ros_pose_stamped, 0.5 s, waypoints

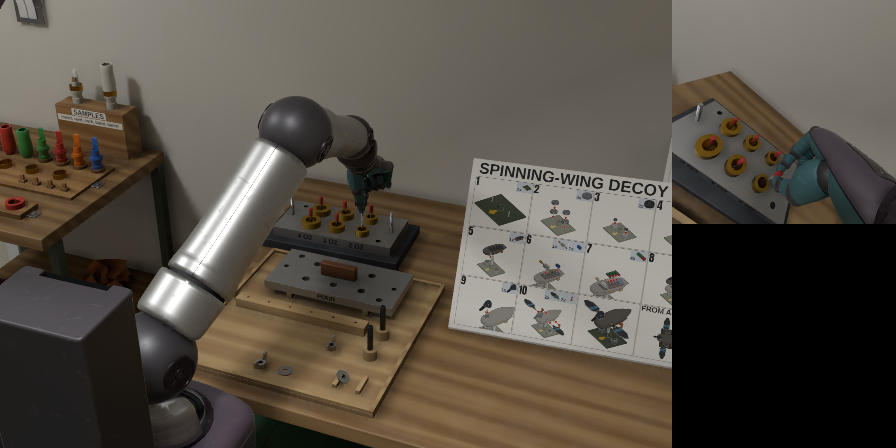R 768 -32 111, 8 1 -100, 100 5 8, 0, tips 15 35 124, 16 53 126, 7 44 65, -10 42 58, -21 41 53. Base. Camera -688 -551 943, 81 32 -49, 36 -93 -1
pose: {position: {x: 0.7678, y: -0.0323, z: 0.1111}, orientation: {x: 0.688, y: 0.725, z: 0.029, w: 0.026}}
gripper: {position: 0.0000}
thumb: {thumb_x: 0.0155, thumb_y: 0.0348, thumb_z: 0.1243}
index: {index_x: 0.0163, index_y: 0.0535, index_z: 0.1257}
middle: {middle_x: 0.0066, middle_y: 0.0440, middle_z: 0.0649}
ring: {ring_x: -0.0099, ring_y: 0.0420, ring_z: 0.0579}
little: {little_x: -0.0214, little_y: 0.0409, little_z: 0.0526}
base: {forward: 0.0000, left: 0.0000, turn_left: 0.000}

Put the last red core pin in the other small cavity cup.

pose: {position: {x: 0.7678, y: -0.0320, z: 0.0951}, orientation: {x: 0.688, y: 0.725, z: 0.029, w: 0.026}}
thumb: {thumb_x: 0.0162, thumb_y: 0.0405, thumb_z: 0.1229}
index: {index_x: 0.0176, index_y: 0.0479, index_z: 0.1244}
middle: {middle_x: 0.0066, middle_y: 0.0440, middle_z: 0.0650}
ring: {ring_x: -0.0100, ring_y: 0.0420, ring_z: 0.0578}
little: {little_x: -0.0210, little_y: 0.0409, little_z: 0.0527}
